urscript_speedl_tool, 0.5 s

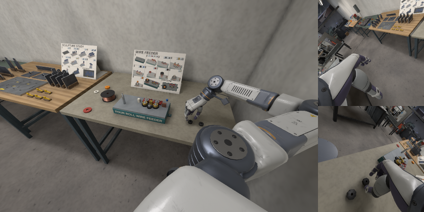R 184 467 455, 0 100 0, -98 0 -21, 21, tips 15 22 124, 16 72 126, 7 44 74, -10 40 66, -22 40 59. L -591 -67 -114, 0 100 0, 81 0 -58, 96, tips 15 12 123, 21 -106 124, 4 -106 125, -13 -107 122, -28 -104 102. Base. Head -55 40. Camera 507, 0 64 77, 100 0 0

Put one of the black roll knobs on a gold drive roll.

speedl(in_tool([0.000, 0.000, 0.039, -0.01, 0.00, 0.01]), a=5) # right
rq_move(201) # right
set_thumb([0.000, 0.000, 0.000]) # right
set_index([0.000, 0.000, 0.000]) # right
set_middle([0.000, 0.000, 0.000]) # right
set_ring([0.000, 0.000, 0.000]) # right
set_little([0.000, 0.000, 0.000]) # right
speedl(in_tool([0.000, 0.000, 0.000, 0.00, 0.00, 0.00]), a=5) # left
rq_move(0) # left
set_thumb([0.000, 0.000, 0.000]) # left
set_index([0.000, 0.000, 0.000]) # left
set_middle([0.000, 0.000, 0.000]) # left
set_ring([0.000, 0.000, 0.000]) # left
set_little([0.000, 0.000, 0.000]) # left
set_base([0.000, 0.000, 0.000])
set_head([0.00, 0.00])
